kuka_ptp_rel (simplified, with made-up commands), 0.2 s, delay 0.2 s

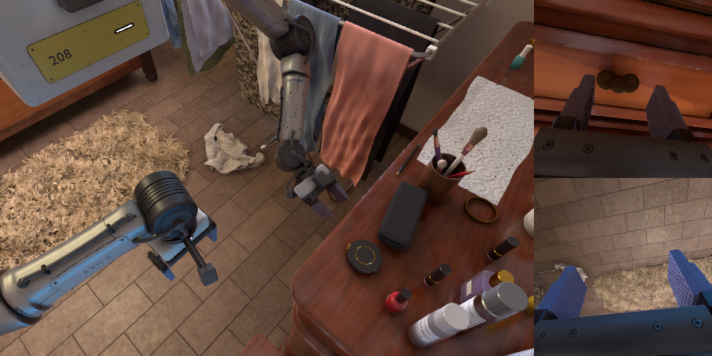R joints 48 33 -73 118 56 -99 77, 390 -102 198, 0 0 -100, 0 -100 0, 94. L joints 23 44 -71 94 -41 -48 104, 502 260 52, 91 0 -41, 0 100 0, 60. Torso joints 373. Base. Camera 670 -190 782, -39 44 -81, 74 68 1

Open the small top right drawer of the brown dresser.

R: PTP_REL {A1 -0.10, A2 0.04, A3 -0.06, A4 0.05, A5 -0.07, A6 0.04, A7 0.04}
L: PTP_REL {A1 1.62, A2 -1.37, A3 -0.31, A4 -2.95, A5 0.54, A6 1.49, A7 0.24}
L: GRIP(40.0)
